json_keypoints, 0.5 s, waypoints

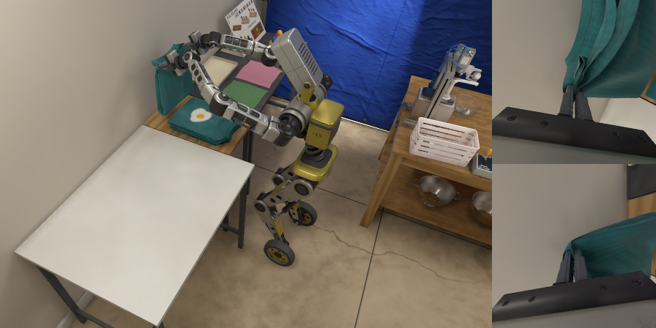R 763 -39 391, 88 2 -47, -46 -7 -88, 5. L 744 180 390, 88 5 -47, -47 -6 -88, 5. Base. Camera -376 1350 1385, 32 -61 -73, -86 -51 4
{"right": {"points": [657.1, -41.6, 447.2, 769.0, -38.5, 402.3, 757.5, -40.3, 380.3]}, "left": {"points": [638.3, 174.3, 446.2, 738.2, 179.0, 378.7, 750.1, 180.5, 401.2]}, "base": [0.0, 0.0, 0.000]}

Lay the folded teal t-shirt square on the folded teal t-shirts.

{"right": {"points": [521.5, -53.4, 312.2, 631.5, -50.5, 263.3, 622.0, -51.9, 245.8]}, "left": {"points": [503.0, 162.7, 312.0, 601.0, 167.1, 241.6, 614.1, 168.7, 265.1]}, "base": [-0.1, 0.0, 0.000]}
